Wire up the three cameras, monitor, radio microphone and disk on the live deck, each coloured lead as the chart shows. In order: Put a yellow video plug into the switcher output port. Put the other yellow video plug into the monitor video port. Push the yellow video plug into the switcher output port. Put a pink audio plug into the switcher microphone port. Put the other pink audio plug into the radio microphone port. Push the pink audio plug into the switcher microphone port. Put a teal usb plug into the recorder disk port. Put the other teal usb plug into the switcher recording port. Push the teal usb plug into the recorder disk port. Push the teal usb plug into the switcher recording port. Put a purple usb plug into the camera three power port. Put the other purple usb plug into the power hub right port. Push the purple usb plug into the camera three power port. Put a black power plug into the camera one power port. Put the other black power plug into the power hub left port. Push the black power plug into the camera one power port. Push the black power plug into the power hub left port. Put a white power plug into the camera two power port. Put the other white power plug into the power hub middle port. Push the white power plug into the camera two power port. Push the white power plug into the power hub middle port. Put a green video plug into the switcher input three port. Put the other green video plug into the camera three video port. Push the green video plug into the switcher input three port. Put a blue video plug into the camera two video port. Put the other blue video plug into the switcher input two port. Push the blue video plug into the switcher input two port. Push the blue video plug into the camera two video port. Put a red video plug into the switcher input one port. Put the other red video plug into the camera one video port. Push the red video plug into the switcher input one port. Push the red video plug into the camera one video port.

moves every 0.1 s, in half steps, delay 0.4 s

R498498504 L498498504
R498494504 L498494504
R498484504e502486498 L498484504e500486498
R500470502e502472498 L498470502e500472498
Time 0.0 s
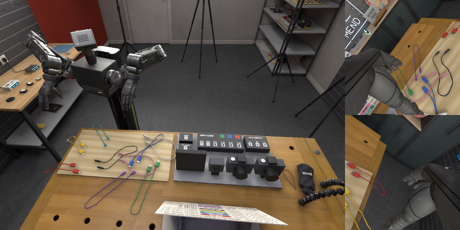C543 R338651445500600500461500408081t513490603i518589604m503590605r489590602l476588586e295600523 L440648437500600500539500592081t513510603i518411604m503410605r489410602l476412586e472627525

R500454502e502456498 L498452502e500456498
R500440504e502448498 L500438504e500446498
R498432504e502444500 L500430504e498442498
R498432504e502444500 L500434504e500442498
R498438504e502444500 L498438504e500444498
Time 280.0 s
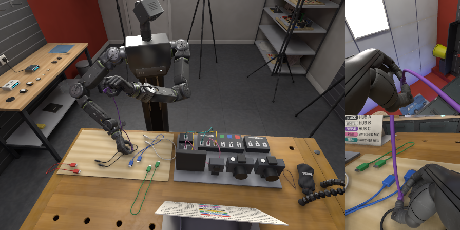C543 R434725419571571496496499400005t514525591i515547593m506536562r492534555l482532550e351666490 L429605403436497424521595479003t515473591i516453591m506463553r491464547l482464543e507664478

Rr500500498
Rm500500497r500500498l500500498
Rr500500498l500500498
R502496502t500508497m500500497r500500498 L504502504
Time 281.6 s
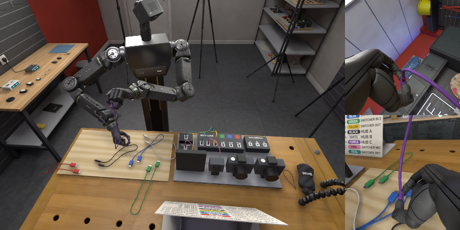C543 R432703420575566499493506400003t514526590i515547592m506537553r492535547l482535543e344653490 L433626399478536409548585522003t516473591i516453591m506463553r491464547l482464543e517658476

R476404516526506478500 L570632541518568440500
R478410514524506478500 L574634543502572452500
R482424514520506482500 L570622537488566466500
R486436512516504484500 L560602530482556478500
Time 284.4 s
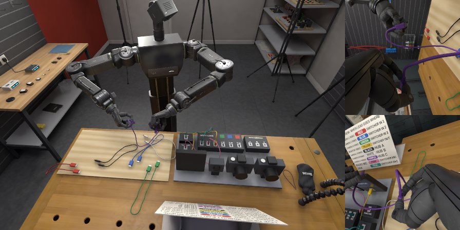C543 R450671422589544508491536407003t515526590i515547593m506537553r492535547l482535543e362636496 L479670406476568431597523489003t516473591i516452591m506463553r491464547l482464543e572630476

L500498504 B518569500
B518566499
B517562500
B515556500
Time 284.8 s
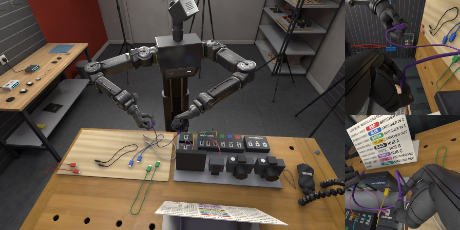C543 R475671420589544508491536407003t515526590i515547593m506537553r492535547l482535543e383636494 L504670403475568431597523488003t516473591i516452591m506463553r491464547l482464543e593630473

B513549500
Rt502512495i503487491r499501499 B511540499
B509531500
B506521500
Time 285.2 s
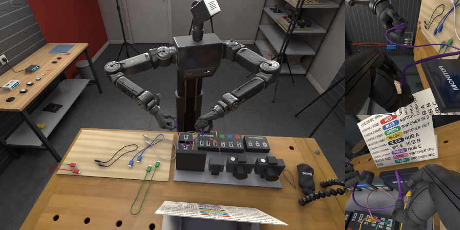C543 R505671417589544508491536407003t515526590i515547593m506537553r492535547l482535543e417635491 L535670400475568431597523488003t516473591i516452591m506463553r491464547l482464543e626630470

B503511500
hold
hold
hold
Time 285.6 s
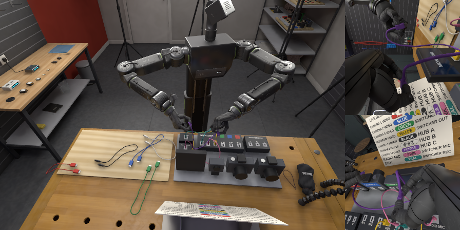C543 R519670416589544508491536407003t515526591i515546592m506537553r491536547l482535543e429635490 L548670399475568431597523487003t516473591i516452591m506463553r491464547l482464543e638630469

hold
hold
hold
hold
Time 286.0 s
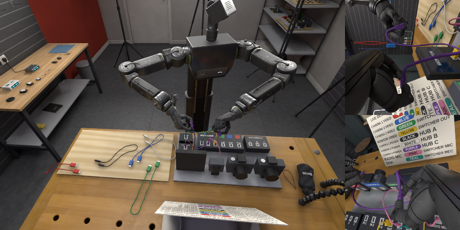C543 R519671416590544508491536407003t515526591i515546592m506537553r491536547l482535543e432635490 L548670399475568431597522487003t516473591i516452591m506463553r491464547l482464543e641630468

hold
R496508504 L496480506498504492500
R492518504502502498500 L490470506494508484500
R486530506506502498500 L470504506478520478500
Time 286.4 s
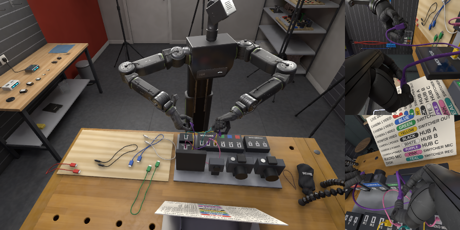C543 R520671415589544508491536407003t515526591i515546592m506537553r491536547l482535543e432635490 L549670399475568431597523487003t515473591i516452591m506463553r491464547l482464543e641630468

R480540506506502496500 L452560508464530478500
R476550508508504496500 L452616510460530482500e456578486
R472558508508504496500 L468646512466522488500e464602496
R470560508510504496500 L500652516484504492500e484612512
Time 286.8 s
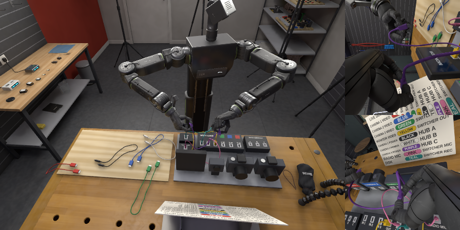C543 R519672415590544508490536407003t515526591i515546592m506537553r491536547l482535543e432636490 L548668399477568431597518485003t515473591i516452591m506463553r491464547l482464543e641629468

R470560510510504496500 L530650518500488494500e502622528
R472556510510504496500 L558640518516472494500
R476552508508504498500 L572626513526464494500t499488493i502510494
R478544506506504498500 L560600492524468494500
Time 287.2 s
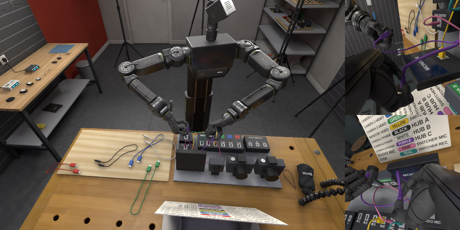C543 R514681416591541508490541409003t515526591i515546592m506537553r491536547l482535543e431637492 L541687400472556422595503469003t515473591i516452591m506463553r491464547l482464543e634642466

R482536506506502498500 L540574470516478494500t501487493i502511494
R488524504 L518542468
L508520478
L504504492
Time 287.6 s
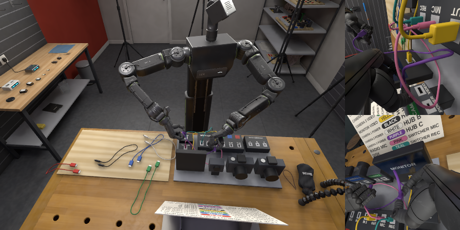C543 R510690417592539508489546412003t515526591i515546592m506537553r491536547l482535543e431638493 L551708401486565425599503484003t514473591i516452591m506463553r491464547l482464543e636659473

hold
hold
hold
R500498502
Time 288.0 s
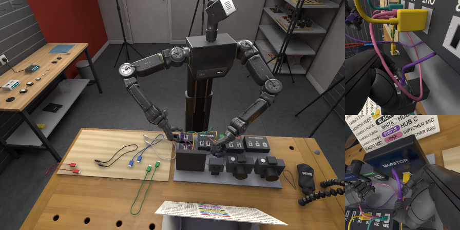C543 R508693417592538509489548413003t515526591i515546592m506537553r491536547l482535543e431639493 L553714397491568427599501488003t514473591i516452591m506463553r491464547l482464543e633659471

L500498502500500502500
L500498498500500506500
L500498492500500512500e492492494
L500496488498500516500e490498496
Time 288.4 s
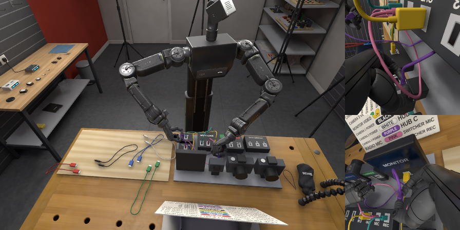C543 R508693417592538509489548413003t515526591i515546592m506537553r491536547l482535543e431639493 L553714397491567427599501488003t514473591i516452591m506463553r491464547l482464543e633658471

L500498486498500514500e490506500
L500496488498500510500
L500498492
L502496494
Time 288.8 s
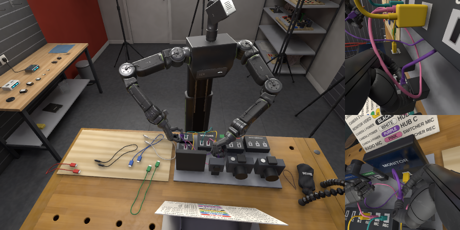C543 R508693417592538509489548413003t515526591i515546592m506537553r491536547l482535543e431639493 L553714396488567427599505488003t514473591i516452592m506463553r491464547l482464543e633658471

L502498494
L500498494
L500500492
Rt500513494i503487490 L500500492
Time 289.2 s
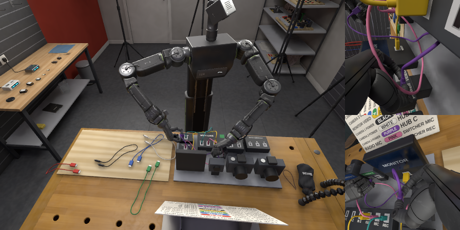C543 R508693417592538509489548413003t515526591i515546592m506537553r491536547l482535543e431639493 L553714393485566426599510488003t515473591i516452592m506463553r491464547l482464543e631659471

L500500492
hold
hold
hold
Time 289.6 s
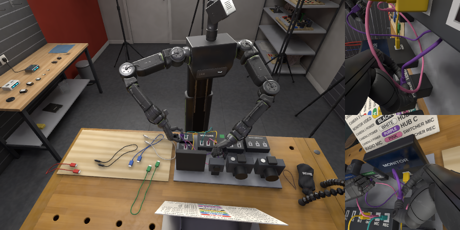C543 R508693418592538509489548413003t515526591i515546592m506537553r491536547l482535543e431639493 L552714392484566426599510488003t516473590i516452592m506463553r491464547l482464543e630661471

hold
L502498496504504490500t500483491i503516490
L502496496506508480500t500481490i503517489
L502496494506508478500
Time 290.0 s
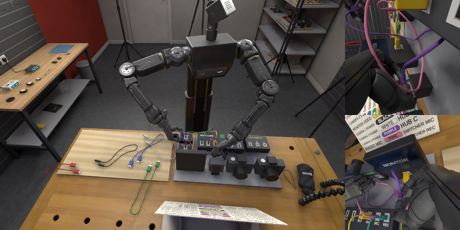C543 R508693418592538509489548413003t514526591i516546592m506537553r491536547l482535543e431639493 L552714392484566426599510488003t516473590i516452591m506463553r491464547l482464543e630662471

L502496488
L502498484
L500498482
hold
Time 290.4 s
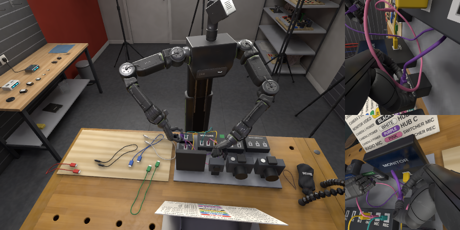C543 R508693418592538509489548413003t514526591i516546592m506537553r491536547l482535543e431639493 L552714392486568428599505486003t517473590i516452592m506463553r491464547l482464543e629660470

hold
hold
hold
hold
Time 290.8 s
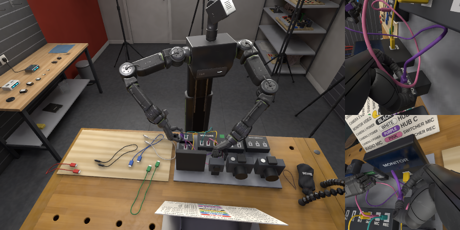C543 R508693418592538509489548413003t514526591i516546592m506537553r491536547l482535543e431639492 L553714391488570429599501484003t517472590i516452592m506463553r491464547l482464543e626658469

hold
hold
L502496496484502502500t501480488i504519487
L502496496472504504500
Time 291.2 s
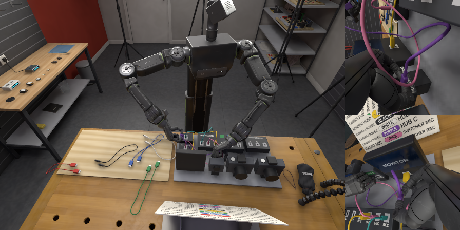C543 R508693418592538509489548413003t514526591i516546592m506537553r491536547l482535543e431639493 L553714390488570429599500484003t517472590i516452592m506463553r491464547l482464543e626658469

L502496494470504504500
L502496492
L500496490
L500496488
hold
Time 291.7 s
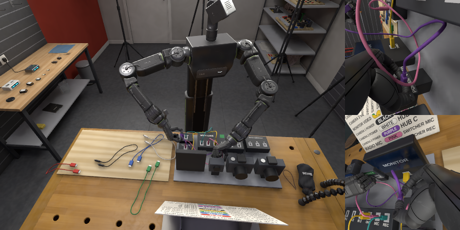C543 R508693418592538509489548413003t514526591i516546592m506537553r491536547l482535543e431639493 L552714390486562423598500483003t518472590i515452592m506463553r491464547l482464543e628661470

hold
hold
hold
hold
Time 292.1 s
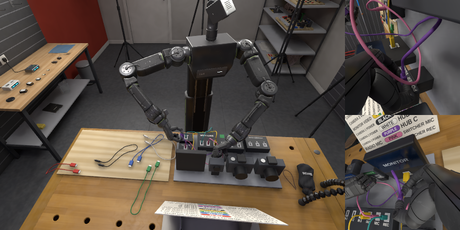C543 R508693418592538509489547413003t514526591i516546592m506537553r491536547l482535543e431639492 L552714389486559421598500482003t519472590i515452592m506463553r491464547l482464543e628662471

hold
hold
L502498500t499489495i502511494
L502498504t500499500i500501500
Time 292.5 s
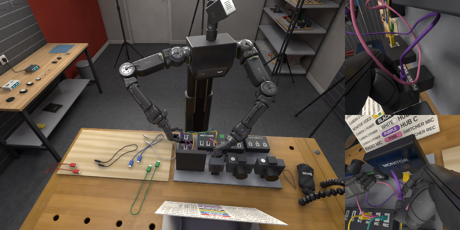C543 R508693418592538509489548413003t514526591i516546592m506537553r491536547l482535543e431639492 L552714389486559420598500482003t519472590i515452592m506463553r491464547l482464543e627662471

Rt502512495 L502498504t500501500i499499500
Lt500502500i498498500
Lt500503500i499498500
Lt500503500i499497500
Lt498505500i499494500m500501503r500501503l501502502
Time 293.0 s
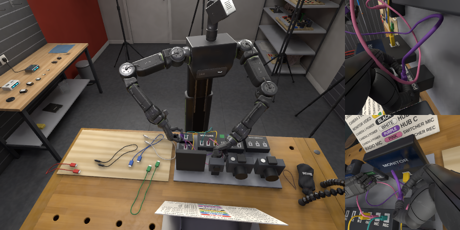C543 R508693417592538509489548413003t514526591i516546592m506537553r491536547l482535543e431639493 L552714389486559420598500482004t519473590i516451592m506463553r491464547l482464543e628662471

Lt497502500m500500505l500501502
Lm500500505r500501506l500501504
Lt498499500m500500505r500501504l500501502
L502498508502498500500m500500504r500500502l501502503
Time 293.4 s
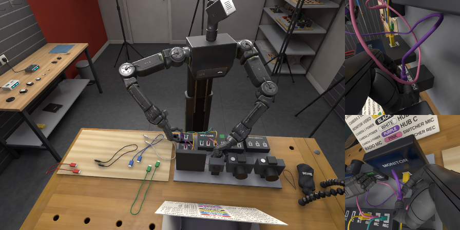C543 R508693417592538509489548413003t515526591i516546592m506537553r491536547l482535543e431639493 L552713389486559420598500482009t518477590i515447592m506463554r491464547l482465543e628662471

L506498518506494498500t499500500m500500503r500500502l501501503
L508500532512490498500t499500500l500500503
L508502544518486498500m500500501l500500502
L506500540516486498500r500500502
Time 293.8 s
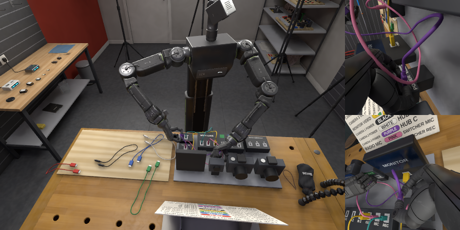C543 R508693417592538509489548413003t515526591i516546592m506537553r491536547l482535543e431639493 L552714389486559421598500483011t515477590i514444592m506463560r491466552l482467547e628662471

L504498530512488500500
hold
hold
L502498502500500500500
